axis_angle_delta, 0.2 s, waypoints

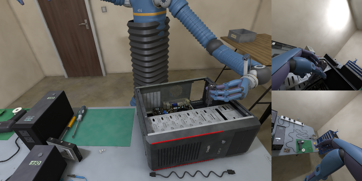R 870 12 627, 0 0 -100, 100 0 0, 116, tips 15 -27 139, 23 111 142, 6 111 142, -11 112 137. L 521 897 242, 63 -75 -18, -77 -63 -7, 29, tips 15 -22 145, 24 -65 142, 6 -65 142, -9 -36 58. Camera 1057 1096 598, -50 -67 -55, -76 64 -9

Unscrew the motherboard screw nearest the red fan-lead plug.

right position: 0.0 0.0 0.0
left position: 0.0 0.1 -0.1; gripper: 1.4; thumb: 0.1 -2.3 -0.1; index: -0.2 1.3 -0.4; middle: -0.1 1.2 -0.5; ring: 0.0 0.0 0.0
